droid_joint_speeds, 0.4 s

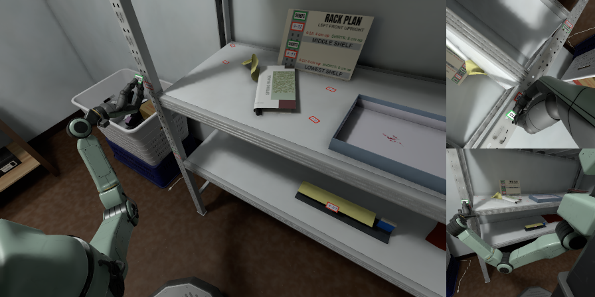R joints -79 44 98 114 74 34, 434 600 523, 77 25 59, 56 18 -81, 0, tips 19 47 148, 30 63 149, 8 63 149, -13 52 67. Torso joints 466. Camera 282 -243 962, 34 58 -74, 80 -60 -11

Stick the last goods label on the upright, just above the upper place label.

[0.06, 0.07, -0.07, 0.12, 0.02, -0.02, 1.00, 0.000, 0.000, 0.000, 0.000, 0.000, 0.000, 0.000, 0.000, 0.000, 0.000, 0.000, 0.000, 0.000]
